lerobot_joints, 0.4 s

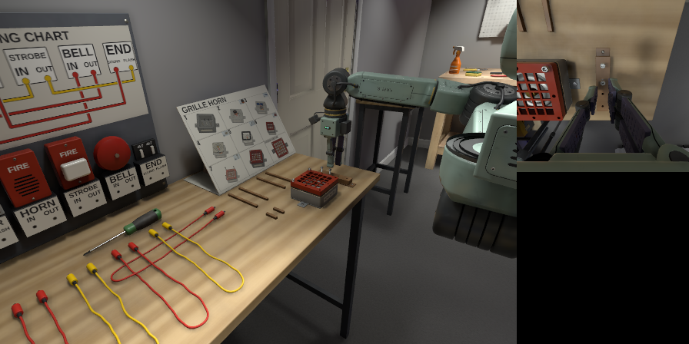R joints 77 102 -80 103 -76 97 17, 669 -195 70, 0 0 -100, 20 -98 0, 17. Torso joints 614. Base. Camera 131 483 449, 73 -52 -44, -60 -80 -6
{"j1.pos": 76.8, "j2.pos": 102.2, "j3.pos": -80.0, "j4.pos": 103.3, "j5.pos": -75.9, "j6.pos": 97.0, "j7.pos": 16.6, "grip.pos": 14, "t1.pos": 614.2, "forward.pos": 0.0, "left.pos": 0.0, "turn_left.pos": 0.0}

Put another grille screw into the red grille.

{"j1.pos": 76.9, "j2.pos": 101.4, "j3.pos": -81.0, "j4.pos": 103.9, "j5.pos": -76.8, "j6.pos": 96.1, "j7.pos": 17.0, "grip.pos": 14, "t1.pos": 614.2, "forward.pos": 0.0, "left.pos": 0.0, "turn_left.pos": 0.0}
